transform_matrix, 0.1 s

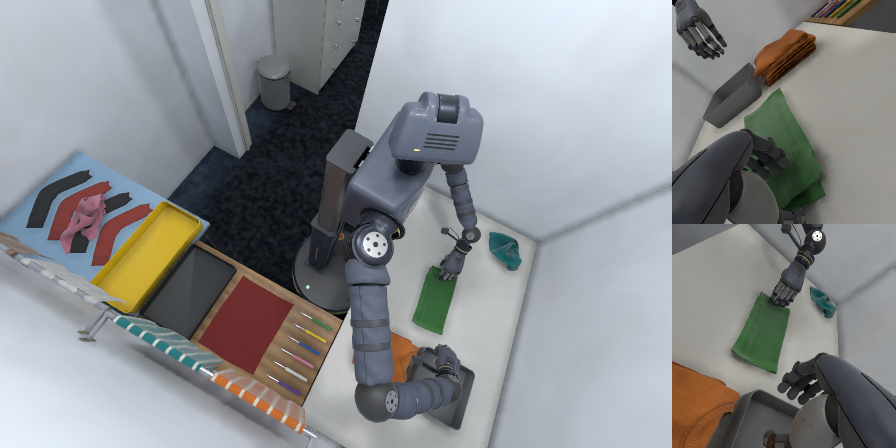R 487 -285 962, 7 -10 -99, 11 99 -9, 44, tips 15 17 124, 21 76 125, 4 77 125, -12 77 121, -28 79 109. L 422 99 815, 1 -10 -99, -13 99 -10, 48, tips 15 -15 124, 21 -79 126, 4 -79 125, -12 -79 122, -28 -80 110. Base. Camera 48 -497 2085, -10 38 -92, 85 51 12
right matrix: -0.991 0.111 0.074 0.487 0.103 0.990 -0.098 -0.285 -0.085 -0.089 -0.992 0.962; gripper: 0.044; thumb: 0.015 0.017 0.124; index: 0.021 0.076 0.125; middle: 0.004 0.077 0.125; ring: -0.012 0.077 0.121; little: -0.028 0.079 0.109
left matrix: -0.991 -0.133 0.013 0.422 -0.133 0.986 -0.101 0.099 0.001 -0.101 -0.995 0.815; gripper: 0.048; thumb: 0.015 -0.015 0.124; index: 0.021 -0.079 0.126; middle: 0.004 -0.079 0.125; ring: -0.012 -0.079 0.122; little: -0.028 -0.080 0.110
base: 0.000 0.000 0.000

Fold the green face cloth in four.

right matrix: -0.991 0.111 0.075 0.487 0.104 0.990 -0.099 -0.285 -0.086 -0.090 -0.992 0.962; index: 0.021 0.077 0.125; middle: 0.004 0.076 0.125; little: -0.028 0.079 0.110
left matrix: -0.991 -0.132 0.010 0.422 -0.133 0.986 -0.103 0.099 0.004 -0.104 -0.995 0.814; ring: -0.012 -0.078 0.122
